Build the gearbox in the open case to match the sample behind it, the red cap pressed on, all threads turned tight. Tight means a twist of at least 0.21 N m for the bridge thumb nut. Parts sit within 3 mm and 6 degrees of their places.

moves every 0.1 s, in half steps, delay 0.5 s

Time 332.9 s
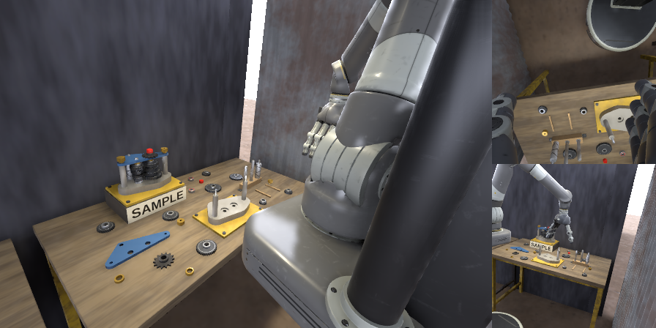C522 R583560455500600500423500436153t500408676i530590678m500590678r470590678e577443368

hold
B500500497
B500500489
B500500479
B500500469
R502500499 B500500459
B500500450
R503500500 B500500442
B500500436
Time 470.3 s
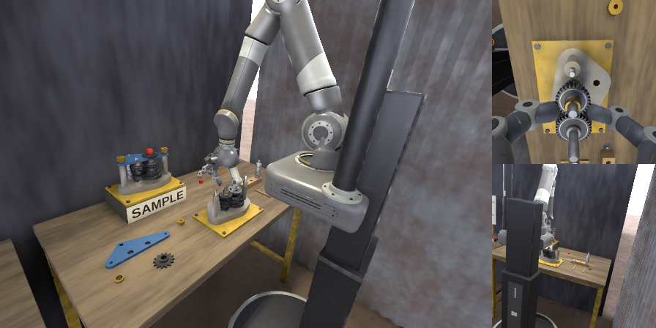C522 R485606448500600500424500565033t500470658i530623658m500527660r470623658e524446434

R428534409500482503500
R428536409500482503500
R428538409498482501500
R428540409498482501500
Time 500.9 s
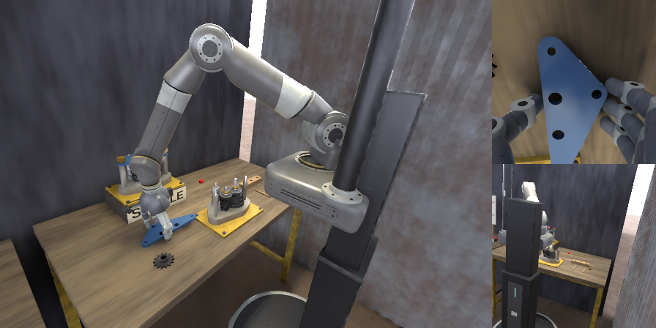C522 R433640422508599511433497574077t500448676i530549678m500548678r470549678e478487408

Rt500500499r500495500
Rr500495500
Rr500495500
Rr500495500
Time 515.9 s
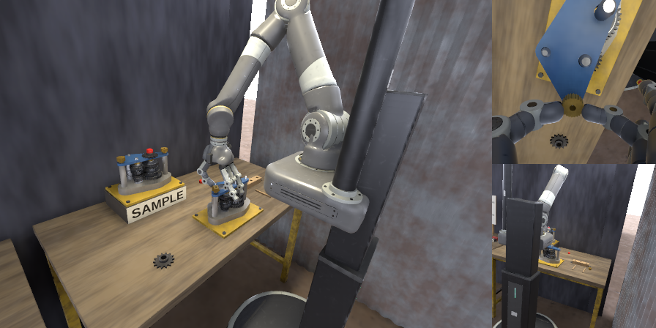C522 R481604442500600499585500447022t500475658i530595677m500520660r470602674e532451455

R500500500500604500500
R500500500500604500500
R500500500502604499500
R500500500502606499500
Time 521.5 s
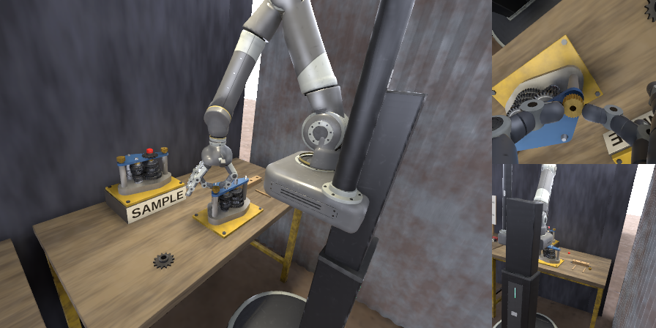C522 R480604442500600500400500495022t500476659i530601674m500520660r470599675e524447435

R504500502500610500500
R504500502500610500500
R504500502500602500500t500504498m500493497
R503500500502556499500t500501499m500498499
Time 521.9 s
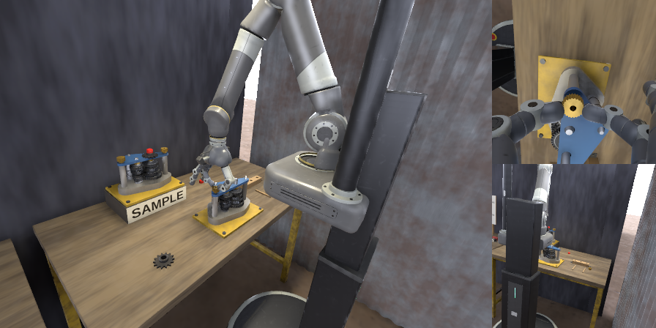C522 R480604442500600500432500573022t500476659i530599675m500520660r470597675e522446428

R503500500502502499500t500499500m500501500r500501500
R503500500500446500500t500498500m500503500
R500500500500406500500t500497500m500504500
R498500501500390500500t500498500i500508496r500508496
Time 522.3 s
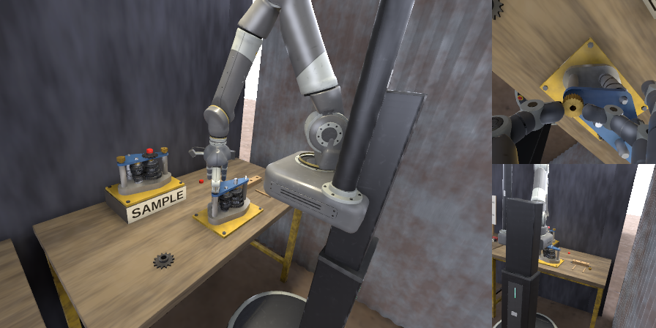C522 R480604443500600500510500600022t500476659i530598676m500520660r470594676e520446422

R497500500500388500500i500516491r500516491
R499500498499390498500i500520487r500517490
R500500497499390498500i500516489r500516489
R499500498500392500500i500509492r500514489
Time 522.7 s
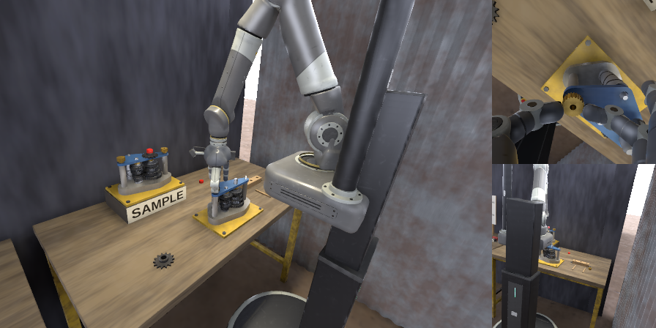C522 R481604443500600500477500597025t500474659i530598676m500522660r470596676e520446424

R500500500500392500500t500501500i500508493r500511491
R502500499499390498500i500506494r500508494
R502500499499390498500i500505496
R500500500499392498500
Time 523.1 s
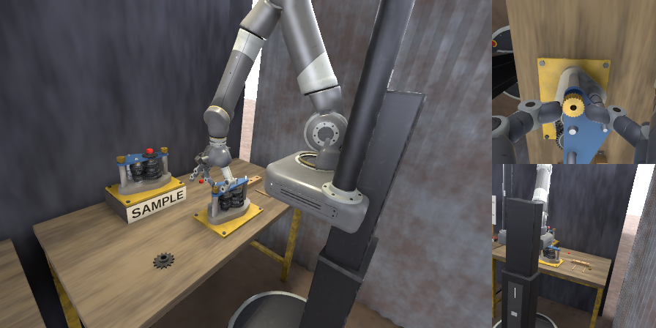C522 R480604442500600500411500545028t500473658i530615665m500524660r470612667e522446431

R502500499499390498500
R502500499498390501500
R502500499498392501500
R502500499500392500500
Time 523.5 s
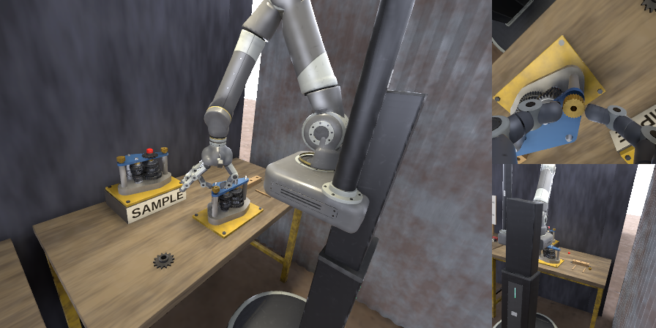C522 R480604442500600501407501462027t500474658i530624658m500524660r470625657e525447437

R501500502500390500500t500504500m500495500
R501500502500390500500t500505500
R503500500500398500500m500495500
R502500499500440500500t500499499m500495500
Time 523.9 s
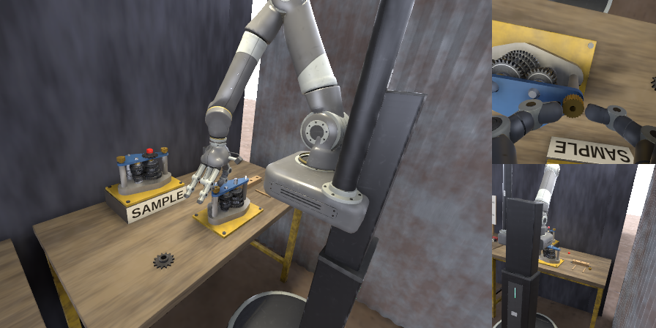C522 R481604442500600500469500405027t500474658i530625657m500524660r470624657e527448444

R500502497500482500500t500501498m500497498
Rt500503497i500497502m500495497r500498502
Rt500506497i500493506m500493496r500493506
R499500498500508500500i500492507r500491508
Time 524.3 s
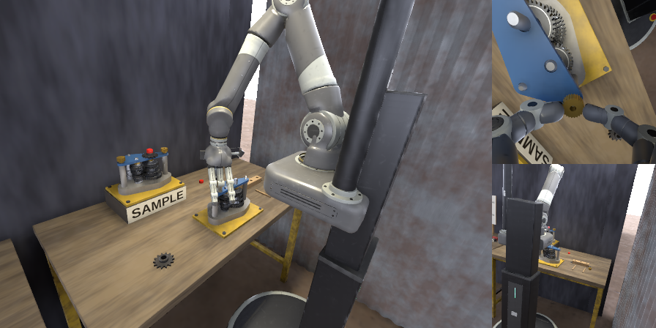C522 R481604442500600500550500413022t500476659i530625657m500520661r470624657e530449451

R499500498500548500500t500506497i500492506r500491507
R499500498500592500500i500492506r500491506
R497500500500612500500i500492506r500493505
R497500500500614500500i500492505
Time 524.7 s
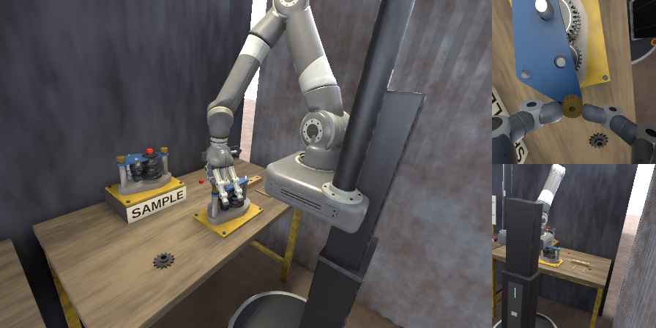C522 R481604442500600500557500418022t500475658i530622660m500519660r470622659e530450452

R497500500500612500500i500492505r500501499
R498500501500610500500
R498500501500612500500i500494503
R500500503500612500500i500494503
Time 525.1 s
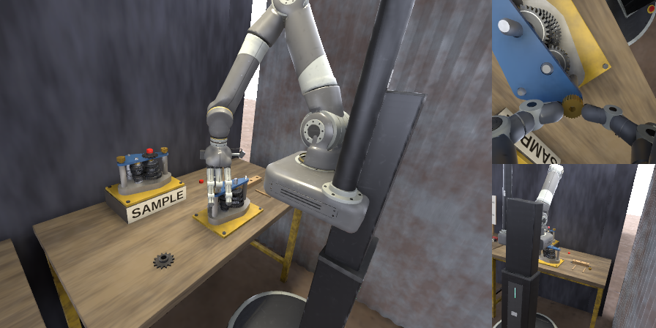C522 R481604442500600500501500400022t500475658i530613667m500520660r470607671e528448446

R500500503500610500500
R500500503500610500500i500495503m500492496r500505497
R501500504502612499500i500495502
R501500504502612499500
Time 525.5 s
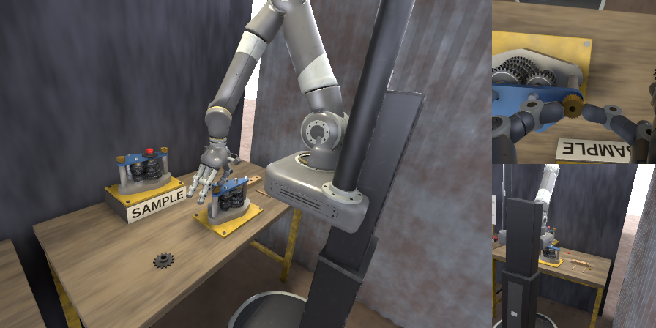C522 R480604442500600500424500435022t500475658i530604672m500520660r470603673e525447440

R502500503500612500500
R504500505501612502500
R505500504500612500500
R504500502500610500500
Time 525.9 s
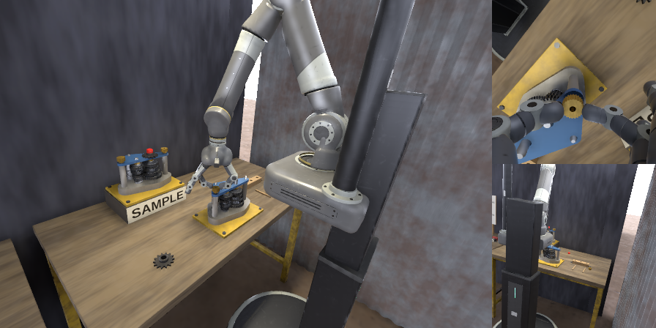C522 R480604442500600500401500516022t500475658i530598675m500520660r470605672e523447433

R506500501502610499500
R506500501502602499500t500504498i500499500m500494497
R506500501500556500500t500501499m500498499
R504500499500502500500t500499500i500501500m500501500
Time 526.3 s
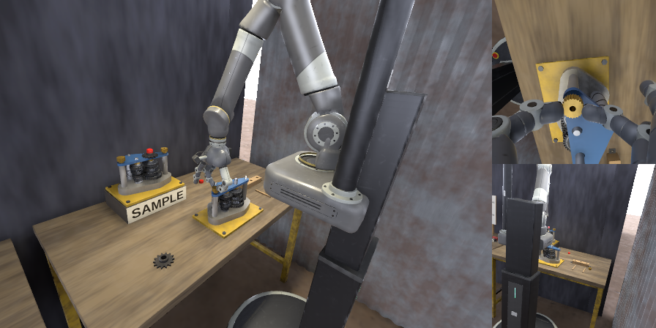C522 R480604442500600500450500586022t500475658i530595676m500520660r470608670e521446427

R503500500500446500500t500498500i500501500m500502500
R500500500500406500500t500497500m500503500
R499500498500390500500t500498500i500508496m500504500r500505497
R499500498500388500500t500499500i500517491r500510492
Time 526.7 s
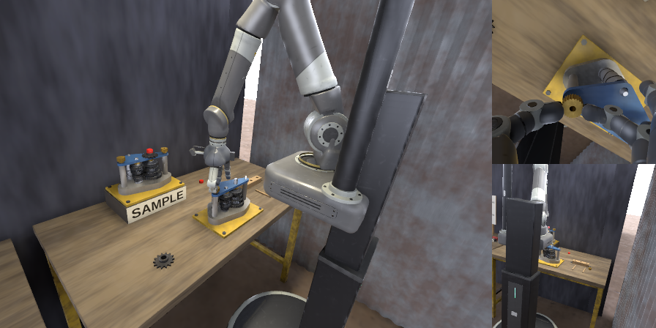C522 R480604443500600500516500599022t500475658i530595676m500520660r470608670e519447422

R500500500499390498500i500519488r500511492
R500500500499390498500t500501500i500516489r500508494
R499500498500390500500i500513490
R499500498500390500500i500510492r500505496
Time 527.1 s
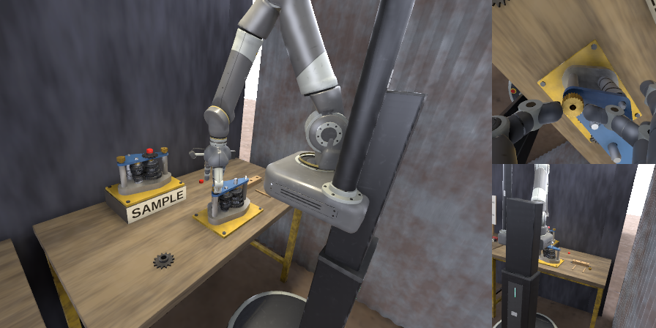C522 R480604443500600500457500590026t500473658i530597675m500522660r470608670e521446426

R502500499499390498500r500505495
R500500500499392498500i500503497r500505495
R500500500500392500500r500505496
R502500499500390500500i500501499
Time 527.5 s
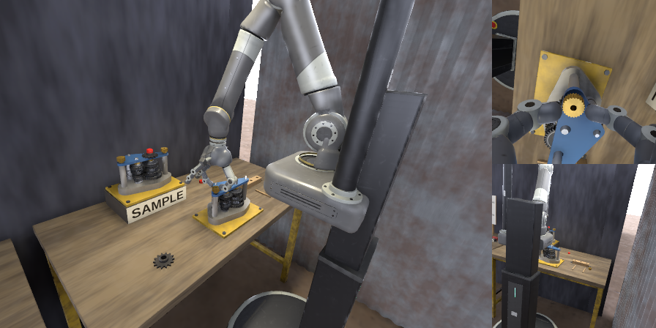C522 R480604442500600500403500525028t500473658i530618662m500524660r470617664e523446432

R503500498499390498500r500505496
R502500499499392498500r500505496
R500500500500392500500
R503500500500390500500t500504500m500496500
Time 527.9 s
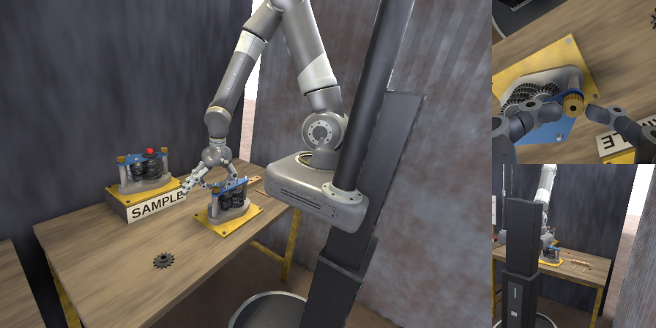C522 R480604442500600501418501443027t500474658i530624657m500524660r470618663e525447439

R503500500499390498500t500505500m500495500
R501500502499400498500m500495500
R500500500498440501500t500499499m500495500
R500500497498480501500t500500499m500499500
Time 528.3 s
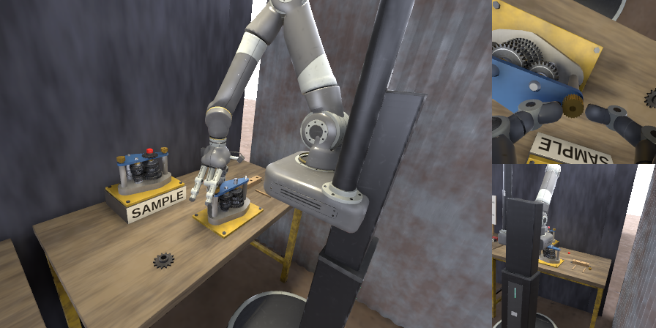C522 R481604442500600501489501401027t500474658i530624657m500524660r470623659e527448445

R500500497500498500500t500502498i500498502m500496498r500500499
Rt500505498i500495504m500495497r500497503
R500500500500510500500t500506497i500493506m500493496r500493506
R499500498500550500500i500492506r500492506
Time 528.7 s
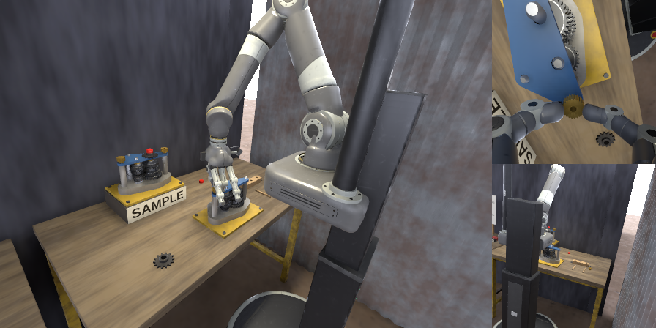C522 R481604442500600500556500417022t500476659i530624657m500520660r470623659e530450452

R499500498500592500500t500506497i500492506m500492496r500491506
R499500498500610500500i500492506r500493505
R499500498500612500500i500492505r500492505
R498500501500612500500i500492505r500492505
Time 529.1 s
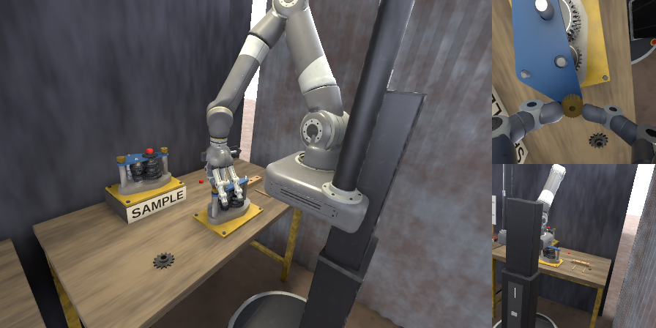C522 R481604442500600500555500416022t500475658i530620660m500520660r470619662e530450452

R498500501500612500500i500492505
R498500501502610499500i500492505r500494503
R500500503502610499500i500492504r500495502
R500500503500612500500i500491504r500496502
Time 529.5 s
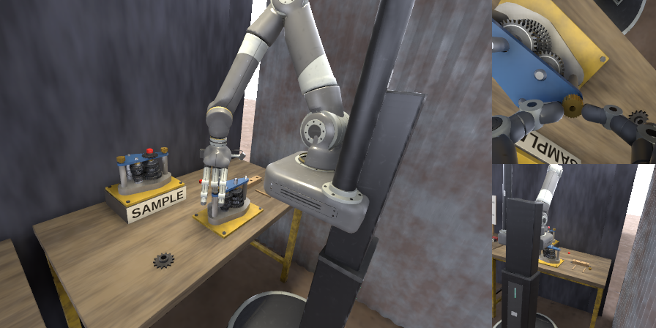C522 R481604442500600500479500402022t500475658i530611667m500520660r470610669e527448445

R500500503501612502500i500493504r500495502
R502500503501610502500r500495502
R502500503500610500500
R502500503500612500500
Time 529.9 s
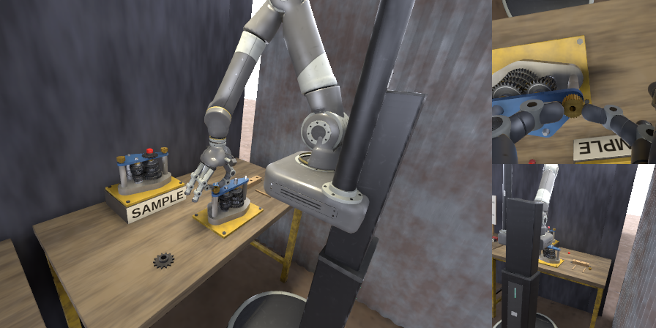C522 R480604442501600500412501453022t500475658i530602673m500520660r470601674e524447438

R502500503500612500500
R504500502500610500500
R504500502500610500500
R506500501502612499500
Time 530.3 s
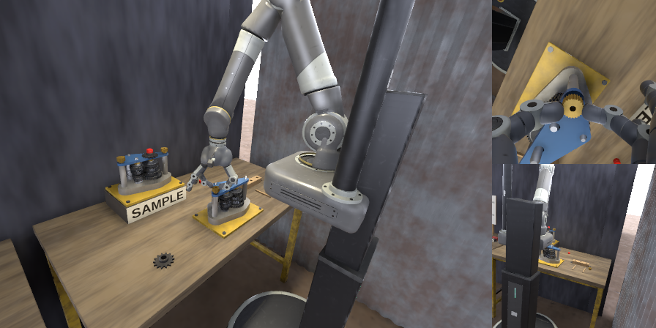C522 R480604442500600500407500537022t500475658i530595676m500520660r470596676e522447432

R506500501502602499500t500504498m500493497
R503500500500556500500t500501499m500498499
R503500500500502500500t500499500m500501500
R502500499500446500500t500498500m500503500
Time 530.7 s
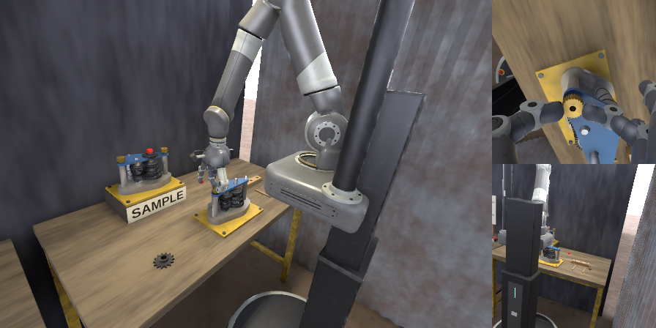C522 R480604443500600500469500595022t500475658i530595677m500520660r470595676e520446426

R500500500500406500500t500497500m500504500
R498500501500390500500t500498500
R497500500500388500500t500499500i500514493m500502500r500513493
R499500498499390498500i500520488r500517491
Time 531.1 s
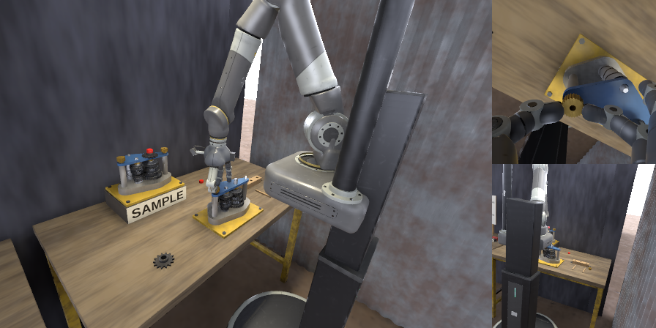C522 R481604443500600500513500599022t500475658i530595677m500520660r470595676e519447422

R499500498499392498500i500521487r500517490
R500500500500390500500t500501500i500516488r500515490
R500500500500390500500i500512491r500513490
R500500497499390498500r500510492
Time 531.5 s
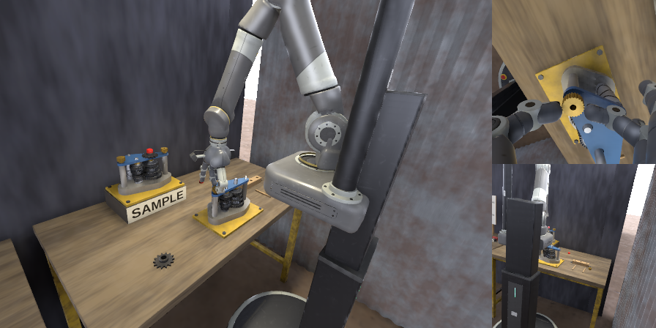C522 R480605443500600501438500578028t500473658i530597676m500524660r470597675e521446428

R500500497499392498500i500504496r500507495
R500500500498392501500i500502498
R503500500499390498500
R503500500499390498500
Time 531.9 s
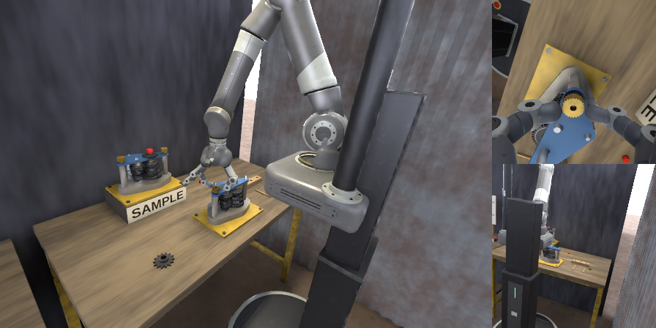C522 R480605442500600501400500504028t500473658i530620661m500524660r470618663e523447434

R500500500500392500500
R502500499500392500500
R503500498500392500500t500504500m500496500
R501500502500392500500t500505500m500495500
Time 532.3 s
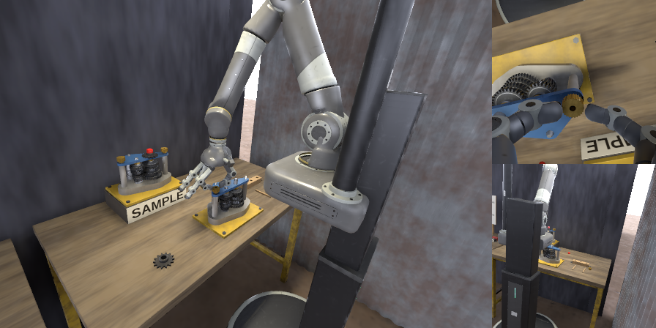C522 R481605442501600500432501427027t500474658i530624657m500524660r470625657e525447441

R501500502499398498500t500500499m500495500
R502500499499438498500t500499499m500495500
R500500497500480500500t500501499m500498499
Rt500504499i500496503m500496498r500497502
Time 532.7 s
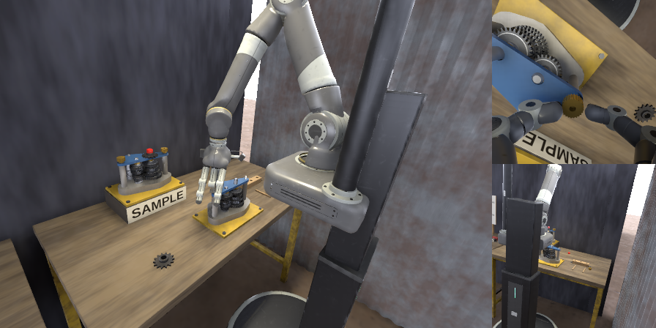C522 R481605442500600501511500401026t500474658i530625657m500523660r470624657e528449447

Rt500506498i500493506m500494497r500493506
R500500500500510500500i500493506m500494496r500493506
R500500500500550500500t500507497i500492506m500492496r500492506
R500502500500592500500i500492506r500492506
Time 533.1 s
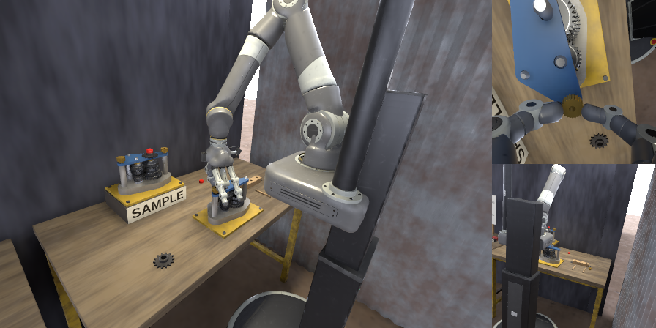C522 R481604442501600500557500418022t500474658i530625657m500519660r470624657e530450452

R499502498500610500500i500492506r500492506
R500500500500612500500i500492505r500492505
R500500500500612500500i500492505r500492505
R500500500501612502500i500492505r500492505
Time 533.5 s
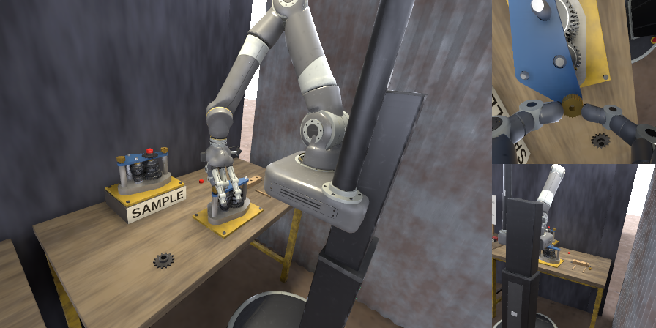C522 R481604442500600500542500409022t500475658i530617663m500520660r470617663e529450450

R498500501501612502500i500492505r500492505
R500500503500612500500i500492504
R500500503500612500500
R501502502500612500500
